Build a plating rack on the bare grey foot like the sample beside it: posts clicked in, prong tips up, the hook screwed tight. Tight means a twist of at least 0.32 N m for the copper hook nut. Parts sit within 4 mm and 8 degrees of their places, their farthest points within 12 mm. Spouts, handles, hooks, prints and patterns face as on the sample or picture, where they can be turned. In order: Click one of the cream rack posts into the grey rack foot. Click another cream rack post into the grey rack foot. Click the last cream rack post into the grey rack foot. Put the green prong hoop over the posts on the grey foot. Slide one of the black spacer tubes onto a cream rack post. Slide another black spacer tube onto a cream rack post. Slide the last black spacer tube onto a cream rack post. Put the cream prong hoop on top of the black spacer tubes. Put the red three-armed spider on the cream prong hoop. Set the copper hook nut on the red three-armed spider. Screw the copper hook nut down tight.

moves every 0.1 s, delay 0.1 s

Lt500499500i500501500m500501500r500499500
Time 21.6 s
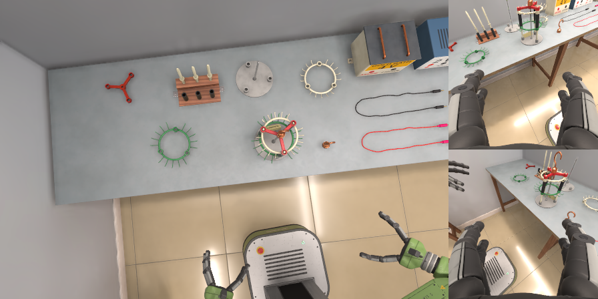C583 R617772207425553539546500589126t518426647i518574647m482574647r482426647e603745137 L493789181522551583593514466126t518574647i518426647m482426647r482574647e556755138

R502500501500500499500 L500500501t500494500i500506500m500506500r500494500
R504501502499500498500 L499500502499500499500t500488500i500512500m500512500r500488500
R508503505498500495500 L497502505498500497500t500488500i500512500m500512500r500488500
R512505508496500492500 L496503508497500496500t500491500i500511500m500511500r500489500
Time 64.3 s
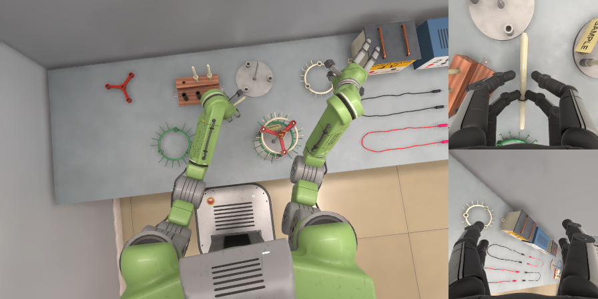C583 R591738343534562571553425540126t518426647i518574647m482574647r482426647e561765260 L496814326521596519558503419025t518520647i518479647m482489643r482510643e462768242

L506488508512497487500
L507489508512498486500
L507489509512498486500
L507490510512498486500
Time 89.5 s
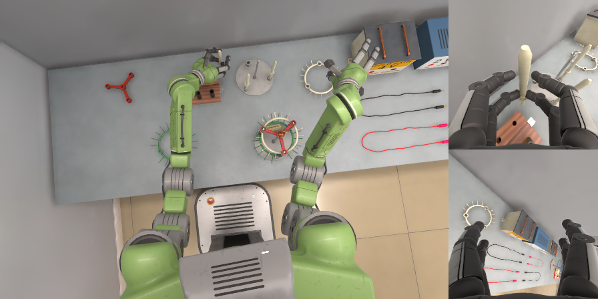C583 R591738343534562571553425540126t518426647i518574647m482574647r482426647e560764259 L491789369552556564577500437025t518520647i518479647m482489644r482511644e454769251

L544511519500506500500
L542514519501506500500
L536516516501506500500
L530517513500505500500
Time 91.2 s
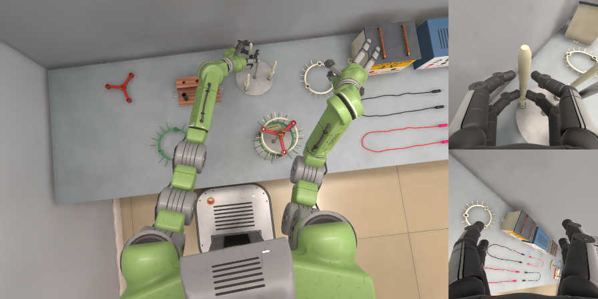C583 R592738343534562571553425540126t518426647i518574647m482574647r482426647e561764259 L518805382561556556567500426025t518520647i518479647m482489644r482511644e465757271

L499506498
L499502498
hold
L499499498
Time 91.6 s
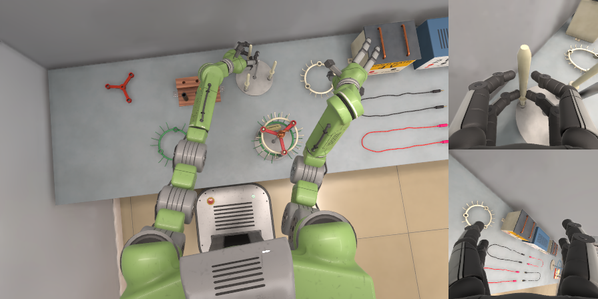C583 R592738343534562571553425540126t518426647i518574647m482574647r482426647e560764259 L518808382561556556567501426025t518520647i518479647m482489644r482511644e465756272

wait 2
L499502499
L499504499
L499506498499500501500
L499508497
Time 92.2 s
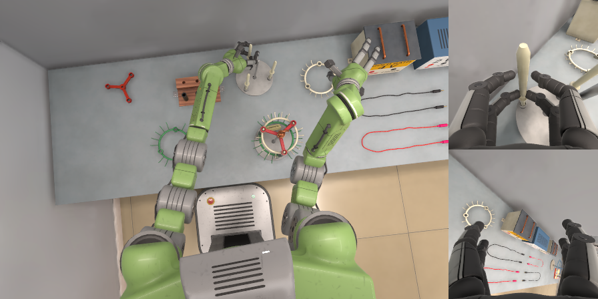C583 R592738343534562571553425540126t518426647i518574647m482574647r482426647e560764259 L518809382561555557568501426025t518520647i518479647m482489644r482511643e465756272

L499511497
L499513496
L498515496
L498518496
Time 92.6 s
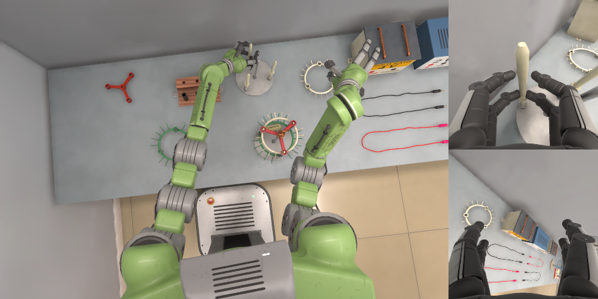C583 R592738343534562571553425540126t518426647i518574647m482574647r482426647e560764259 L518809382561555557568501426025t518520647i518479647m482489643r482511643e466754274

L498520495
L498521496
L498524496
L499502502500500500500
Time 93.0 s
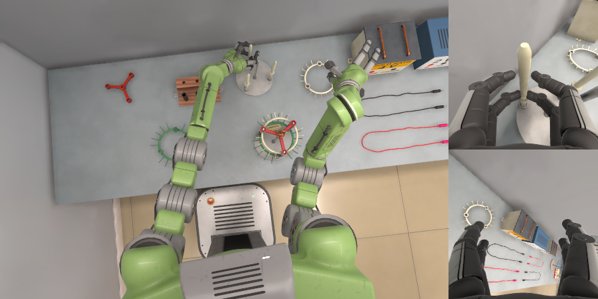C583 R592738342534562571553425540126t518426647i518574647m482574647r482426647e560764259 L518809382561555557568501426025t518520647i518479647m482491642r482512642e466753275

hold
L500502502
R499499500
Lm500514494
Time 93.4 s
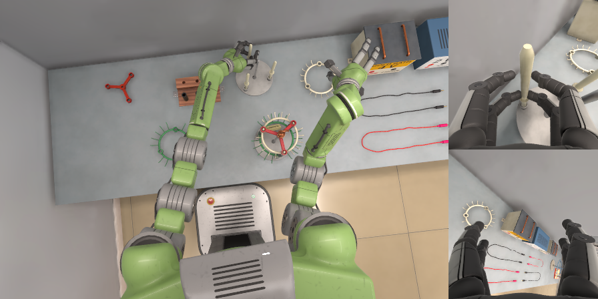C583 R591738343534562571553425540126t518426647i518574647m482574647r482426647e560764259 L518809383561555557568500427025t518520647i518479647m482491642r482513642e466754274

hold
Lm500507497r500489496
Lm500492498r500509499
Lr500508498
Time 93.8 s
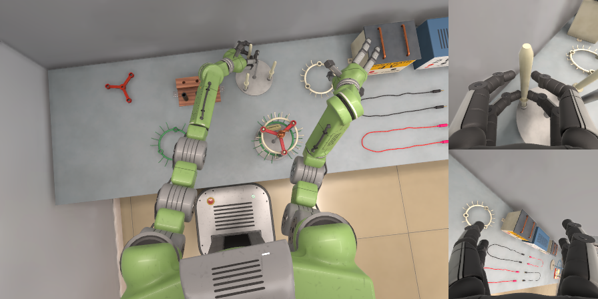C583 R591738343534562571553425540126t518426647i518574647m482574647r482426647e560764259 L518809383561555557568501427025t518520647i518479647m482491642r482513642e466754274

Lm500492498r500508498
Lm500489500r500509498
Lm500493501r500507501
L499498497m500496504r500502504
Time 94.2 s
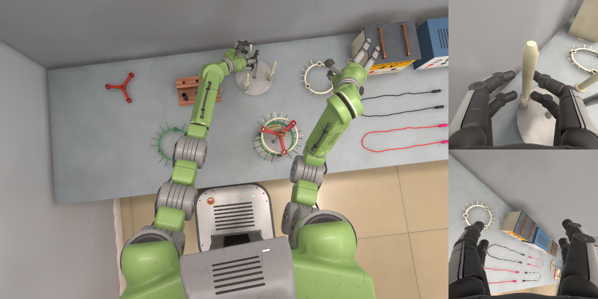C583 R592738344534562571553425540126t518426647i518574647m482574647r482426647e560764259 L518810384561555557568501427025t518520647i518479647m482480640r482523640e466754274

Lm500501503r500495503
Lm500502503r500494503
Lm500501503r500497503
Lr500500503
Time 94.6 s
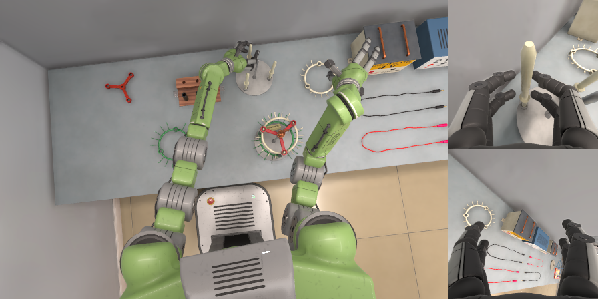C583 R592738343534562571553425540126t518426647i518574647m482574647r482426647e560764259 L518810383561555557568501426025t518520647i518479647m482479644r482521644e466754274

hold
Lr500500501
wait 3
L499498497
hold
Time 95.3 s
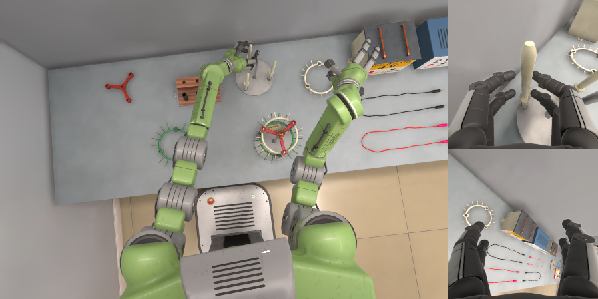C583 R592738343534562571553425540126t518426647i518574647m482574647r482426647e560764259 L518810383561555557568501427025t518520647i518479647m482479646r482521646e466754274

hold
hold
hold
L496496495t500504500i500497500m500497500r500503500
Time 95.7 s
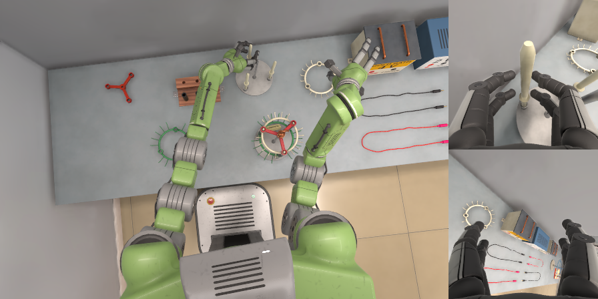C583 R592738343534562571553425540126t518426647i518574647m482574647r482426647e560764259 L518810383561555557568501427025t518520647i518479647m482479646r482521646e466754274

L492492492
L486487486
L482483482
L478483479500503500500
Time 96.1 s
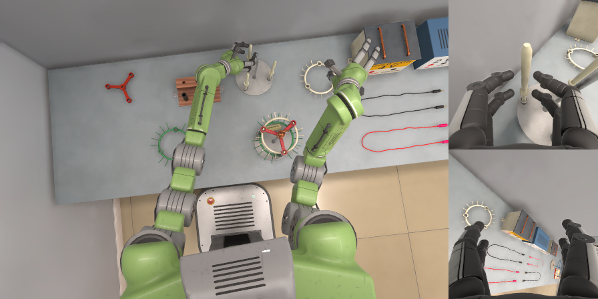C583 R592738344534562571553425540126t518426647i518574647m482574647r482426647e560764259 L515806379561555557568501427031t518524647i518476647m482476646r482524646e464759269

L477484477500507500500
L475489474499511500500
L474495470499515500500
L473500467499517500500
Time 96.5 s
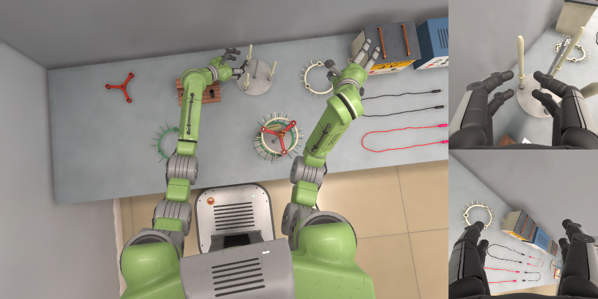C583 R592738343534562571553425540126t518426647i518574647m482574647r482426647e560764259 L505801369566556550559501420032t518524647i518476647m482476646r482524646e458765261

L474502466499517500500
L477503469499515501500
L482502474500513501500
L488501482500509500500
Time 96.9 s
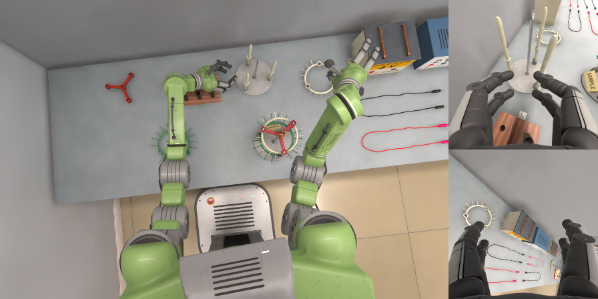C583 R591738343534562571553425540126t518426647i518574647m482574647r482426647e560764259 L495802356575557534541501409032t518524647i518476647m482476646r482524646e451767257

L493501489499506500500
L496501494
hold
hold
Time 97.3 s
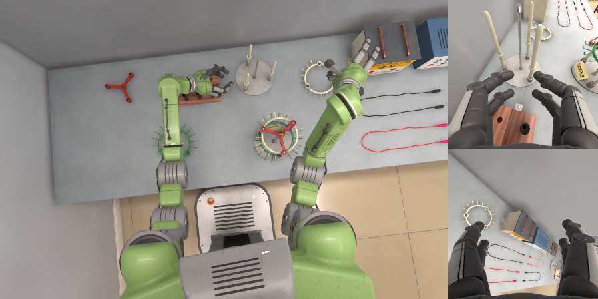C583 R591738343534562571553425540126t518426647i518574647m482574647r482426647e560764259 L492803352577558528534501406032t518524647i518476647m482476646r482524646e449767257

hold
L500499499
hold
L501500500
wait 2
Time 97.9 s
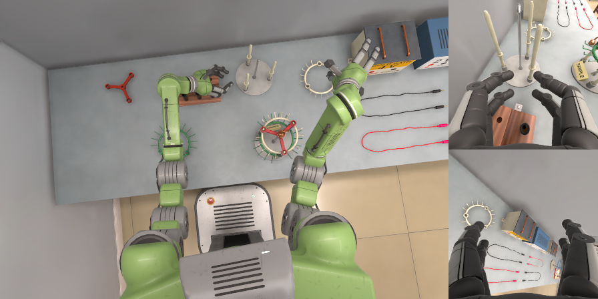C583 R591738343534562571553425540126t518426647i518574647m482574647r482426647e560764259 L493803352577557528534501406032t518524647i518476647m482476646r482524646e449767257

hold
B499503500
B495514500
B490528500
L495498497 B485541500
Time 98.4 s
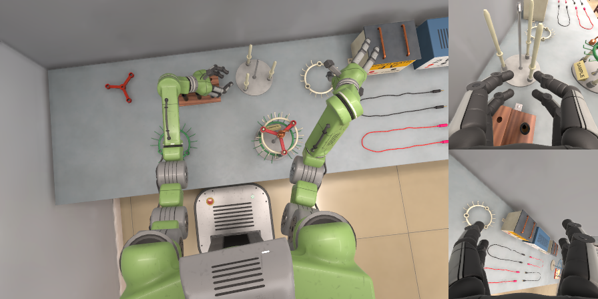C583 R591739343534562570553426540126t518426647i518574647m482574647r482426647e558764258 L492803351577558528534501406032t518524647i518476647m482476646r482524646e447767256

B481550501
B479556501
B480556501
B482550501
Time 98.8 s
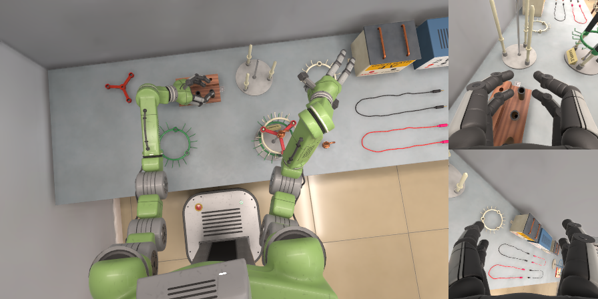C583 R570738333534562571553425540126t518426647i518574647m482574647r482426647e539764249 L471803341577557528534501406032t518524647i518476647m482476646r482524646e428767246

B485540501
B489528500
B495513500
hold
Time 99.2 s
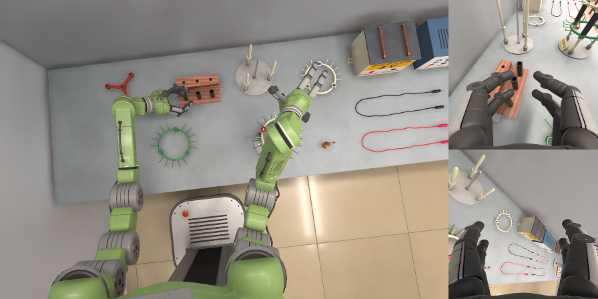C583 R552738324534562571552425540126t518426647i518574647m482574647r482426647e522765240 L453803333577557528534501406032t518524647i518476647m482476646r482524646e411767238

hold
hold
hold
hold
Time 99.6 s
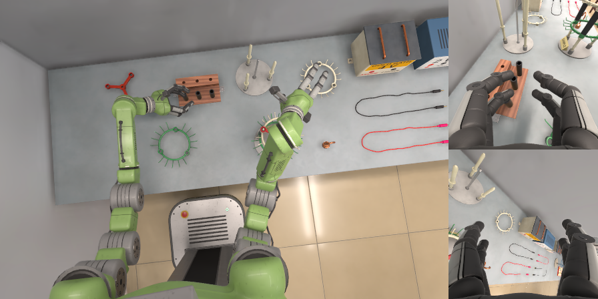C583 R554739325534562571553426540126t518426647i518574647m482574647r482426647e522764240 L455803333577558528534501406032t518524647i518476647m482476646r482524646e411767238

hold
hold
hold
hold
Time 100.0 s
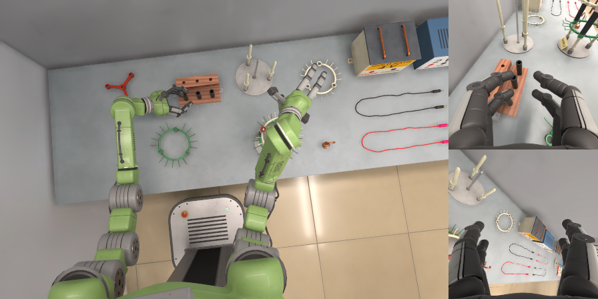C583 R552738324534562571553425540126t518426647i518574647m482574647r482426647e522764240 L453803332577557528534501406032t518524647i518476647m482476646r482524646e410767237

L498501495500502500500
L493503490500504500500
L485507481500508500500
L478511474500512501500
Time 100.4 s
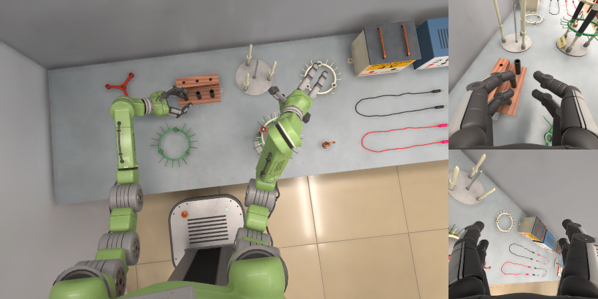C583 R553738325534562571553425540126t518426647i518574647m482574647r482426647e522764240 L453804331577558526532501405032t518524647i518476647m482476646r482524646e410768237

L474516467500515501500
L472519463499517501500
L475520465499517500500
L481519472499516500500
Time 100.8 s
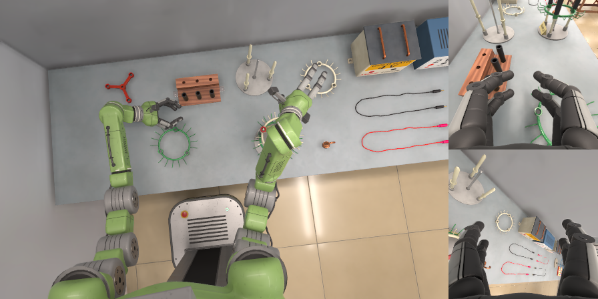C583 R552738324534562571553425540126t518426647i518574647m482574647r482426647e522764240 L442810318580559510512501401032t518524647i518476647m482476646r482524646e405769235

L489516481499512501500
L494511490500507501500
L498506495
L500501497500501500500
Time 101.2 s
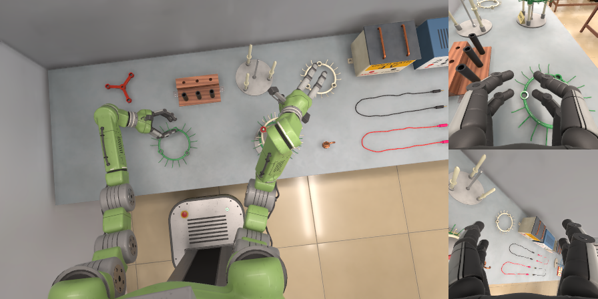C583 R552738324534562571553425540126t518426647i518574647m482574647r482426647e522764240 L437817309581559496495500400032t518524647i518476647m482476646r482524646e403768236

hold
hold
L501505499
L503513499
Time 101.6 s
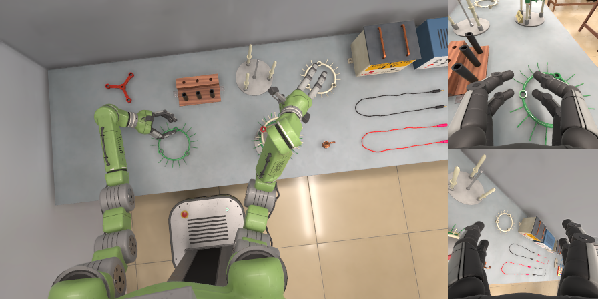C583 R552738324534562571553425540126t518426647i518574647m482574647r482426647e522764240 L437818308581559496494500400032t518524647i518476647m482476646r482524646e403768237

L506521498500501501500
L507525498
L506522498
L504515499
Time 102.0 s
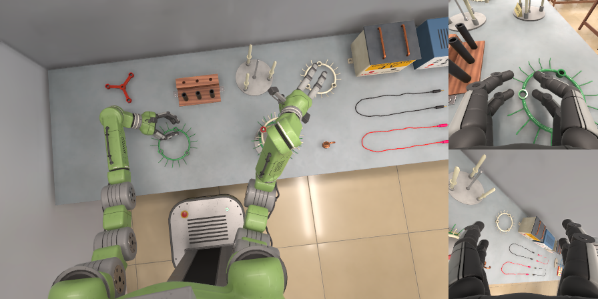C583 R552738324534562571553425540126t518426647i518574647m482574647r482426647e522764240 L439826308580559494493500400032t518524647i518476647m482476646r482524646e403769238

L502507499
hold
hold
hold
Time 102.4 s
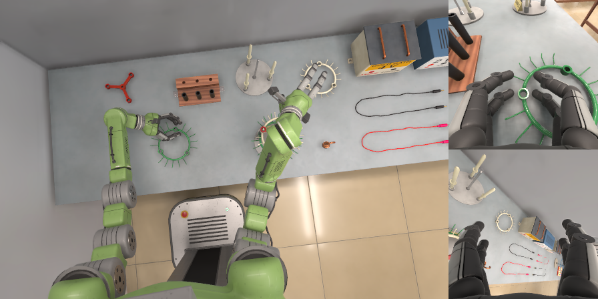C583 R552738324534562571553425540126t518426647i518574647m482574647r482426647e522764240 L440830308580559495493500400032t518524647i518476647m482476646r482524646e404769239

Lm500510500r500490500
Lm500518494r500482494
Lm500518494r500482494
Lm500518493r500482493
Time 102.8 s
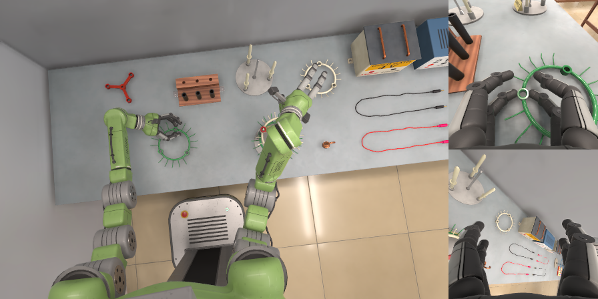C583 R552738324534562571553425540126t518426647i518574647m482574647r482426647e522764240 L440830308580560495493500400032t518524647i518476647m482484645r482516645e404769239

Lm500518492r500482492
hold
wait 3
L500493499
L500485499
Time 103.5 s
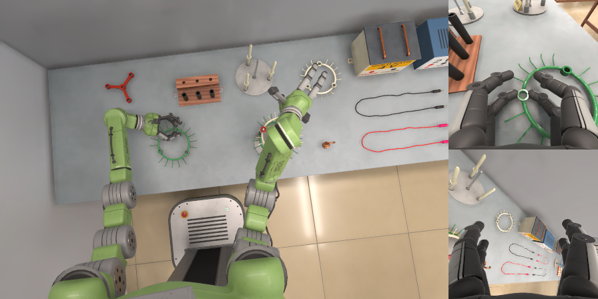C583 R552738324534562571553425540126t518426647i518574647m482574647r482426647e522764240 L440830308580560495493500400032t518524647i518476647m482485645r482516645e404769239

L501473501499499500500
L502463502499497499500
L505454508499494499500
L508452513498493499500
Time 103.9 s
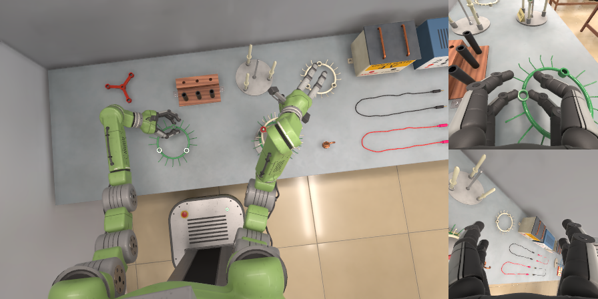C583 R552738324534562571553425540126t518426647i518574647m482574647r482426647e522764240 L441818309580559497497499400032t518524647i518476647m482485644r482516645e404768236

L511451519498492499500
L513454522497491500500
L514455525497491500500
L515455526498491499500e505485515
